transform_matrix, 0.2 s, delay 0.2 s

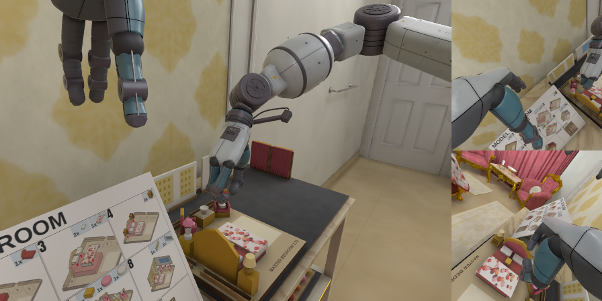R 544 184 974, -3 5 -100, -34 94 6, 11, tips 24 36 133, 26 80 135, 9 54 93. L 464 451 1228, 0 0 -100, -100 0 0, 119, tips 22 14 152, 30 -130 154, 6 -130 154. Base. Camera 130 564 1287, 70 -63 -34, -65 -76 5
right matrix: -0.940 -0.341 -0.025 0.544 -0.342 0.938 0.054 0.184 0.005 0.059 -0.998 0.974; gripper: 0.011; thumb: 0.024 0.036 0.133; index: 0.026 0.080 0.135; middle: 0.009 0.054 0.093
left matrix: 0.000 -1.000 0.002 0.464 -1.000 0.000 -0.004 0.451 0.004 -0.002 -1.000 1.228; gripper: 0.119; thumb: 0.022 0.014 0.152; index: 0.030 -0.130 0.154; middle: 0.006 -0.130 0.154
base: 0.000 0.000 0.000

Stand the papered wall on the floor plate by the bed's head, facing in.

right matrix: -0.956 -0.292 -0.020 0.545 -0.293 0.954 0.063 0.183 0.001 0.066 -0.998 0.975; middle: 0.009 0.055 0.093
left matrix: 0.000 -1.000 0.002 0.464 -1.000 0.000 -0.003 0.452 0.003 -0.002 -1.000 1.228
